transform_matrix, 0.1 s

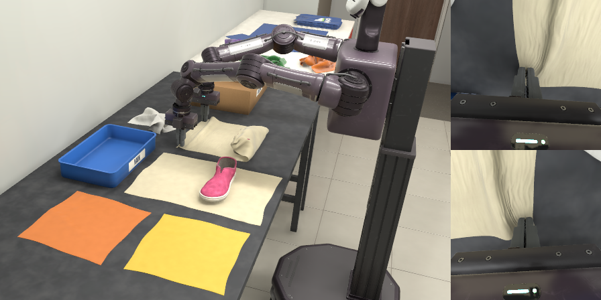R 653 -131 14, 0 0 -100, 100 2 0, 1. L 652 123 14, 0 0 -100, -100 -1 0, 3. Base. Camera 7 1678 845, 26 -85 -45, -95 -32 6
right matrix: -0.019 1.000 0.002 0.653 1.000 0.019 0.002 -0.131 0.002 0.002 -1.000 0.014; gripper: 0.001
left matrix: 0.011 -1.000 0.004 0.652 -1.000 -0.011 -0.003 0.123 0.003 -0.004 -1.000 0.014; gripper: 0.003
base: 0.000 0.000 0.000

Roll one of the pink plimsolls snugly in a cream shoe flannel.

right matrix: -0.019 1.000 -0.005 0.653 1.000 0.019 0.001 -0.132 0.001 -0.005 -1.000 0.023; gripper: 0.036
left matrix: 0.012 -1.000 0.001 0.651 -1.000 -0.012 -0.001 0.124 0.001 -0.001 -1.000 0.012; gripper: 0.004
